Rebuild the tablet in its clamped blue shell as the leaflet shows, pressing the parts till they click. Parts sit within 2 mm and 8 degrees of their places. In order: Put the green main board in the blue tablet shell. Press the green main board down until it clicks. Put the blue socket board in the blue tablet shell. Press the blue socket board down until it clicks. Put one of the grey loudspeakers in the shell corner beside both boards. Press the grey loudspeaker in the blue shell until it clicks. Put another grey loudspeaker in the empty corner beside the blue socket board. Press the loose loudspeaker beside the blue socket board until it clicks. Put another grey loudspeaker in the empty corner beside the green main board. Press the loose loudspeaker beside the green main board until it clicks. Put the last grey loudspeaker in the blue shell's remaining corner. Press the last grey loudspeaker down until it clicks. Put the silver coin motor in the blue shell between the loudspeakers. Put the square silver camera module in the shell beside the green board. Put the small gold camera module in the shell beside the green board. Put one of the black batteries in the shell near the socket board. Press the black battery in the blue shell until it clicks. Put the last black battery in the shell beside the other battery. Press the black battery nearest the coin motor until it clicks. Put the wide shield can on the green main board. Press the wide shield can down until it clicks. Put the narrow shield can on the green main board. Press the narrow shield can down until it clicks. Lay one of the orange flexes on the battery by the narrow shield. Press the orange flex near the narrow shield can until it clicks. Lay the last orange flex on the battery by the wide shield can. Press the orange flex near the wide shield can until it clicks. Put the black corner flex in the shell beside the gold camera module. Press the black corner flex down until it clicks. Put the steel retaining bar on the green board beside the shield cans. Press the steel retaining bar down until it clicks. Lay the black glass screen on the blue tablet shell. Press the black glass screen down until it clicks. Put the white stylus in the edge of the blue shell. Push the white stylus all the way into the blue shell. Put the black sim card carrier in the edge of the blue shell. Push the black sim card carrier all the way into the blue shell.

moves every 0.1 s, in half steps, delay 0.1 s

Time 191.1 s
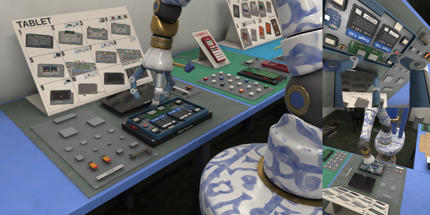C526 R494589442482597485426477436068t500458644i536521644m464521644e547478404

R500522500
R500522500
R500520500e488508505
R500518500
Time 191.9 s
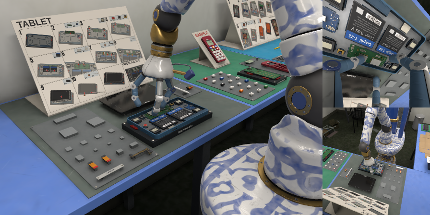C526 R494595443485598487426480436065t500462642i536521644m464521644e544480405

Rt500494503
Rt500493504
R496514495t500492504
R496504495t500491504
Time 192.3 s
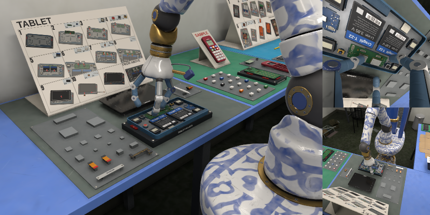C526 R494595443485598488425480436065t500462643i536521644m464521644e544479405

R496492495t500491504
R496478491495504502500t500491503
R492468485496512498500t500499498i498499497m502499497
R481474463497526489500t500510492i493496490m507496490
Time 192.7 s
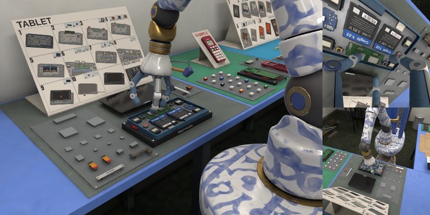C526 R493591441485598486423480439070t500453646i536521644m464521644e545478402

R470492441494542481500t500512491i490494489m510494489
R457504419494560472500t500513489i490494491m510494491
R447510402496572464500t500510493i491495496m509494496
R441510392500578462500i492495499m508495499
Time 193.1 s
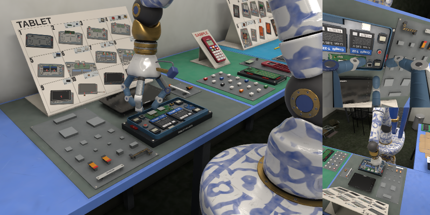C526 R485590425498599487403495475042t500469634i524514633m475514633e536477394

R442510391504582462500t500504499i490494500m510494500
R444508392509582462500t500503499i496498500m505498500
R444510392513580462500t500505500i495498500m505498500
R447510400516574465500t500507500i497499500m503499500
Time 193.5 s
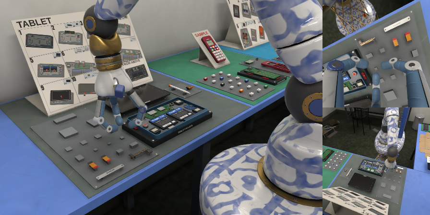C526 R474592403519598489408521533027t500474633i517510633m483510633e521481383

R453510410517566468500t500505500
R462508426516554474500t500505500
R472506442515542481500t500505500
R480504460511530488500t500504497i494496496m506496496
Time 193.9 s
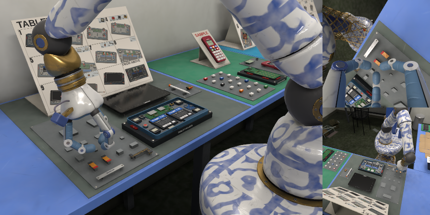C526 R465594387533594491434530568019t500481633i514509633m486509633e509488375

R488502476506518492500t500502500i500499500m500499500
R494500490502508496500i501500500m499500500
hold
hold
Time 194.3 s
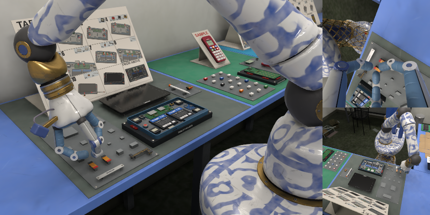C526 R464594384536593491441530575016t500483633i514508632m486508632e507490373

hold
R501514503
R501528503500498500500
R500534504500496500500
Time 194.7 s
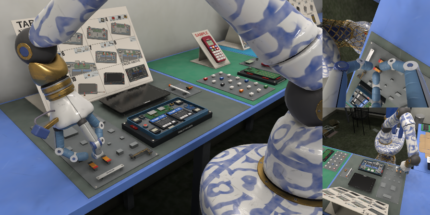C526 R464597385536593491441530574017t500483633i514508632m486508632e506491373

R499530502
R499526502
R500520500
hold
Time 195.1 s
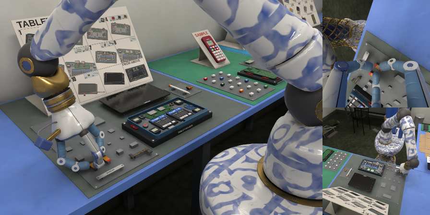C526 R464602385536593491439530574017t500483633i514508632m486508632e503494374

R500504500
R500500500
Rt500505499i496498500m504498500
hold
Rt500505500i496498500m504498500
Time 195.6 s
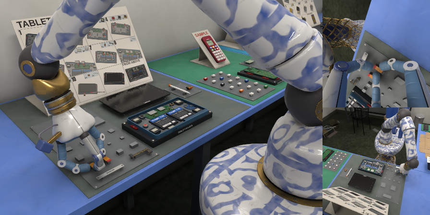C526 R464603385536593491439530574014t500485633i513507632m487507633e503494374

Rt500502500
Rt500500499i498499498m502499498
hold
Rt500502499i496498498m503498498
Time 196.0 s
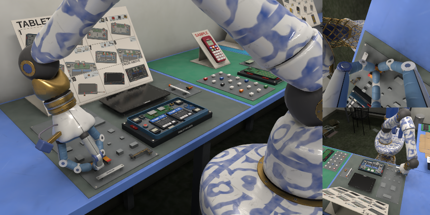C526 R464603385536593491439530574009t500488632i511506632m489506632e503494374

hold
Rt500502500
hold
hold
